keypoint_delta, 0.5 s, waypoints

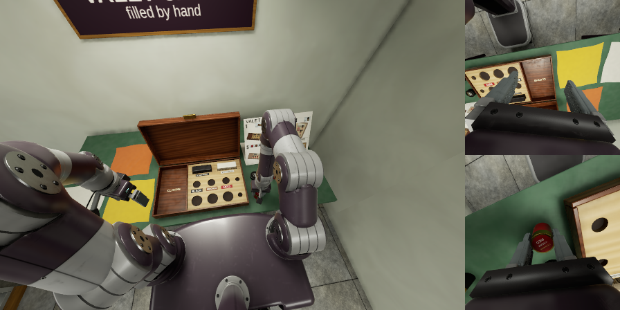R 142 830 320, 0 100 1, -100 0 4, 41. L -361 545 189, -1 100 1, -98 -1 21, 94. Base. Head -8 55. Camera 1670, 0 82 57, 100 0 0

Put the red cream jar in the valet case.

R494432503494501500504501499 L500500500
